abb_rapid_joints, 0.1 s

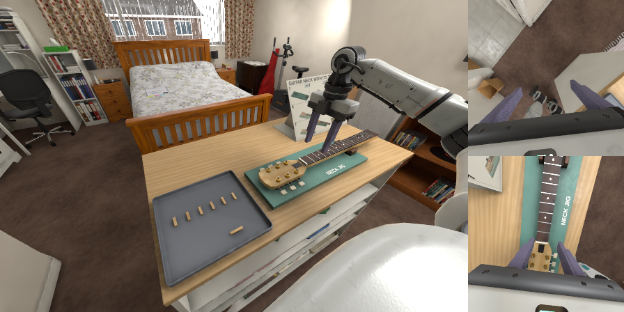R joints 83 84 -66 87 -92 107 97, 390 -554 141, 0 0 -100, -100 8 0, 60. L joints 122 59 -104 99 -72 101 -92, 439 322 202, 0 0 -100, 74 -68 0, 128. Torso joints 365. Base. Camera 142 -47 466, 66 -42 -62, -54 -84 0
T_ROB_R: MoveAbsJ [82.9,83.8,-65.7,86.7,-91.5,107.2,97.3], vmax, fine, tool0;
T_ROB_R: g_MoveTo 60.3;
T_ROB_L: MoveAbsJ [121.7,58.7,-103.9,99.0,-71.7,100.9,-92.5], vmax, fine, tool0;
T_ROB_L: g_MoveTo 128.0;
Set_torso [365.1];
Set_base [0.0,0.0,0.0];

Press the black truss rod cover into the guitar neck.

T_ROB_R: MoveAbsJ [84.8,84.5,-63.7,79.2,-94.6,110.7,88.6], vmax, fine, tool0;
T_ROB_R: g_MoveTo 60.2;
T_ROB_L: MoveAbsJ [121.7,58.7,-103.9,99.0,-71.7,100.8,-92.5], vmax, fine, tool0;
